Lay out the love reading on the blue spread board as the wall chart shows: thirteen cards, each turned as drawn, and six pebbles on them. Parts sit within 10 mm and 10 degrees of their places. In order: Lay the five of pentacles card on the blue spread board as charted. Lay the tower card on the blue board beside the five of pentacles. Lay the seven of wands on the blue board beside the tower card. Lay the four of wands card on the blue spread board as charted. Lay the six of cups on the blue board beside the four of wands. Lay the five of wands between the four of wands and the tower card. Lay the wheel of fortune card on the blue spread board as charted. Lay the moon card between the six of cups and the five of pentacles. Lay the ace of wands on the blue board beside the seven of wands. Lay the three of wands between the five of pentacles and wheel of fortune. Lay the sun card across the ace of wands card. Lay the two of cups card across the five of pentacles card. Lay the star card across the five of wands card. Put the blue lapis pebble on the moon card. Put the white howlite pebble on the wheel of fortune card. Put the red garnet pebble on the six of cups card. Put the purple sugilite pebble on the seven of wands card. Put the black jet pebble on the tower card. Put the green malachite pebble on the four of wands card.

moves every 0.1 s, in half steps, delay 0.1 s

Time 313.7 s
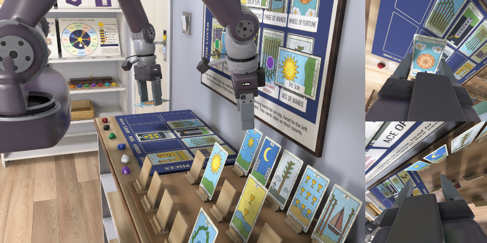C519 R541575462517596521506520402073e480475432 L474597561510599494558489419069e439481538

R559530468471460482500 L460548583513544515500
R539536483483478490500 L474546552509524509500
R518524490 L487528525505512504500
R504506495499498497500 L493508506
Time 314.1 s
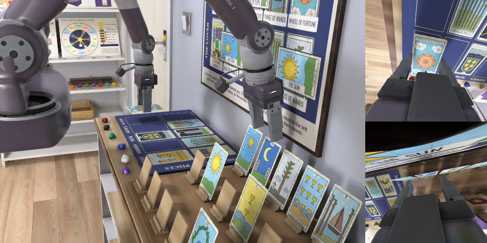C519 R553581457523597509532501405073e487482433 L468608577500600499533499406069e440491549

hold
hold
hold
hold
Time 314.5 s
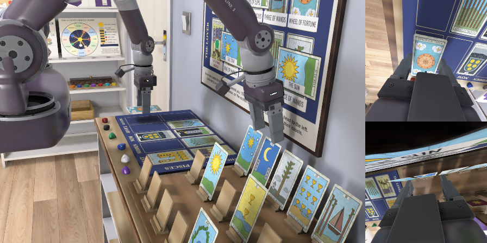C519 R553581456524597509532501405073e487483434 L467608577500600500532500405069e441492549

R502510501498498499500 L496514498
R504522502 L492530498
R504520502 L494538499
R503514499 L496536498
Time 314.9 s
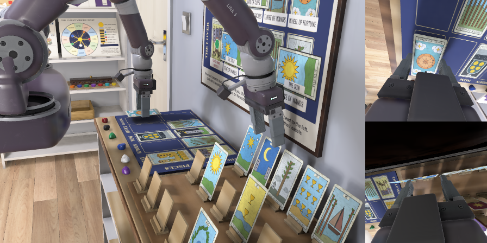C519 R554585457524597508533500406073e488485434 L466613577500600500532500405069e441494550

R501508498 L498522499
R499504497 L497506497
L499500497
hold
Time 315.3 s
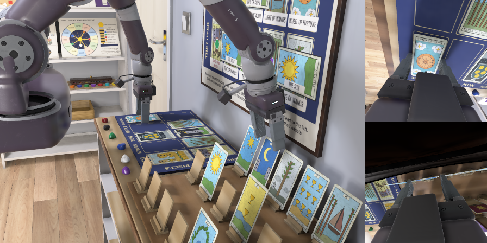C519 R554586457524597508533500406073e489487435 L466617577500600500532500405069e442499552

hold
hold
hold
R502510501
R504518502503498499500
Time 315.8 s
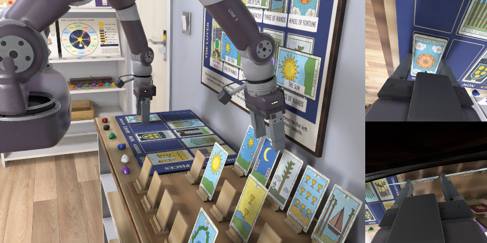C519 R554587457524597508533500406073e489487435 L466617577500600500532500405069e442499552

R502516501
R501506498
hold
hold
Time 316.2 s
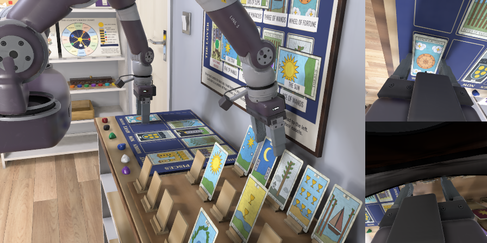C519 R555590458525596509534501406073e491489435 L466617577500600500532500405069e442499552

R498498499500500500495 L498496499500500500504
hold
L498498499
hold
R499500497499500502500
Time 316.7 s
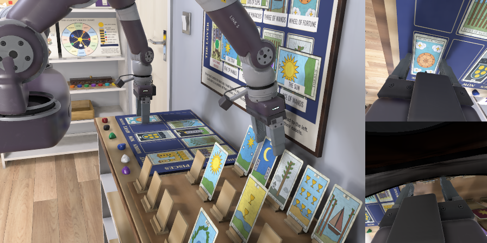C519 R555590458525597509534500406070e491489435 L466617578500600500532500405073e442499552

hold
hold
R499488497 L498474495
R499472497499502497500 L502450486500504500500
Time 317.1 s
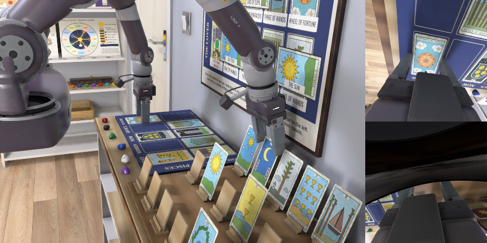C519 R555590458524597509534500406070e491490435 L466617577500600500532500405073e442499552

R487452494501504498500 L516436455498520495500
R469436495504508502500 L531430422494536489505
R448428513517528510500 L542432398492552483500
R433432542528552520500 L548438390490564478500
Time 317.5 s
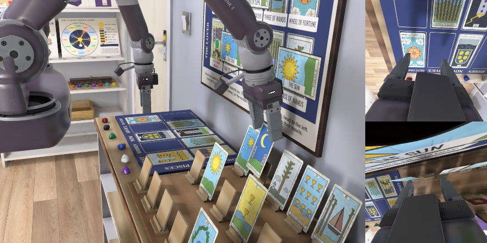C519 R549577458523597512524506403070e484479433 L473601563507600497508496400078e441484541

R437456570533566528500 L549444388489572475500
R448482589534570536500 L549444388487574474500
R448496589532570541500 L550444386486576472500
R440502578528570544500 L551444385486578469500
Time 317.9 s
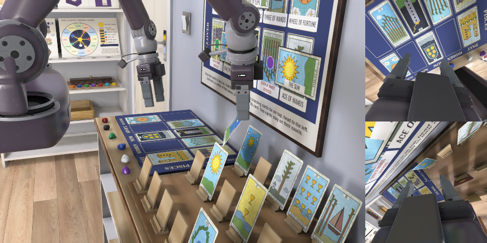C519 R537571475509596527470528409070e480476437 L483589539519597482454493412078e438476528

R425506563523568546500 L546442385485574471500
R410508551517568550500 L544440384486568474500
R397512537512566552500 L543446386486558478500
R389516526509560552500 L543454388486550483500
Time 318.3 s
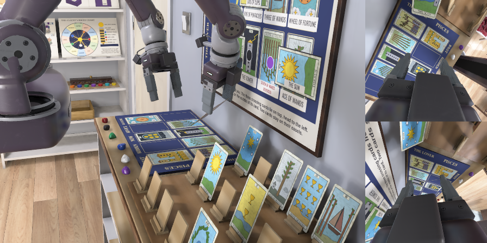C519 R519573486493592538422518441070e477475440 L493578514523590463416499445078e437473519

R405514516505542542500 L534478412487532490500
R430508510501524527500 L521500444491516496500
R460504506 L511506472
R484502501500502504500 L502502490498502499500
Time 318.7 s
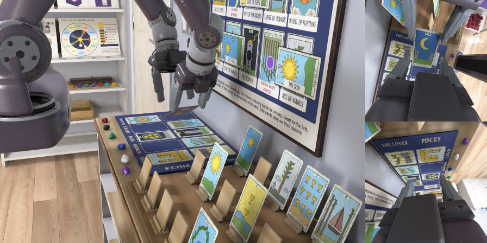C519 R504576489482589542409501459070e474474441 L499576501520587455409500459078e441475515

hold
hold
hold
L503510493
L507524484499500497500
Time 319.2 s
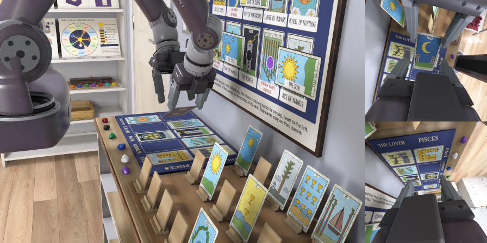C519 R503576489482589543409500459070e474474441 L499576501520587455409500460078e441475514

L509530480
L507530481
L503520488
L498508495
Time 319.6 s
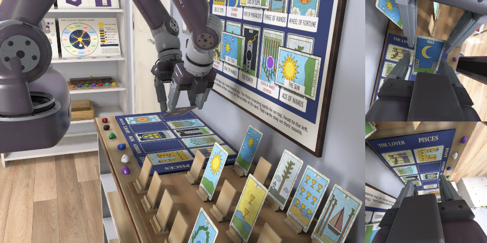C519 R503576489481589543409500459070e474474441 L501582497520587454408500460078e444479513

hold
L498498499
hold
L498498499500500500489
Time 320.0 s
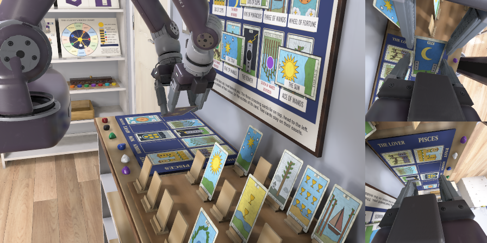C519 R503576489481589543409500459070e474474441 L501583496521586454409500460078e445480513

L498498499
R496498498
L500498500500500500500
hold
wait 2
